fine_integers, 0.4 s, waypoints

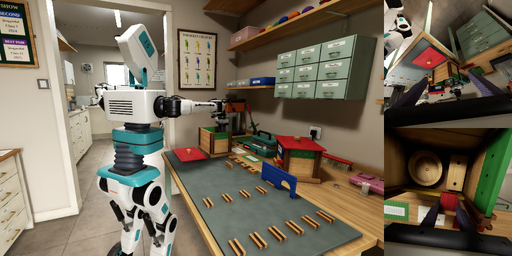R 642 -323 877, 5 -4 -100, 68 74 0, 47. L 479 137 1095, 17 -71 -68, 97 23 0, 128. Base. Camera -679 -726 1240, 87 45 -20, 46 -89 0
64185,-32253,87702,11219,28730,-339,4707,47866,13653,109510,14998,19012,-6537,12800,0,0,0

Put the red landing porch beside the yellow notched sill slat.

64240,-32273,87398,11412,29252,-57,3720,47850,13671,109523,14998,19003,-6548,12800,1,-9,-5
